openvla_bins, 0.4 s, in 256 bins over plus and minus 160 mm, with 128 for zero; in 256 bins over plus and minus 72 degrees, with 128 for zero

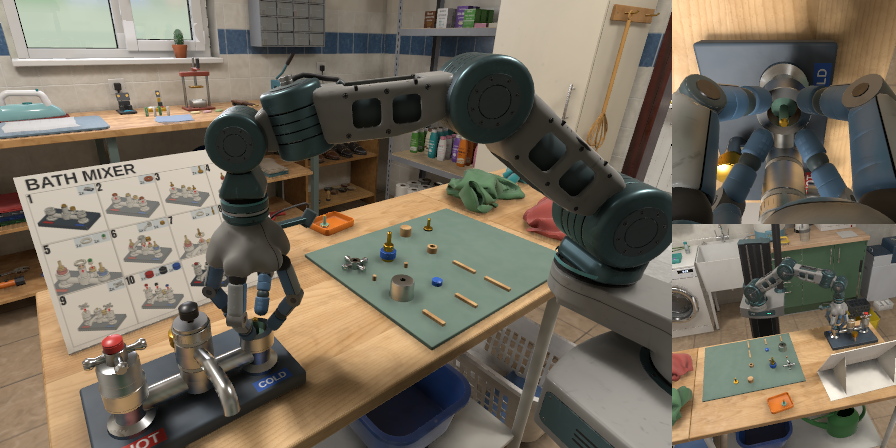R -118 136 594, -1 91 41, -15 41 -90, 35, tips 0 -27 157, 28 0 157, 0 27 157, -27 0 157. Base. Camera 478, 2 -91 -41

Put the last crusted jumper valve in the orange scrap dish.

128 128 128 128 128 128 37 128 133 128 122 128 128 128 122 128 133 128 128 128 128 128
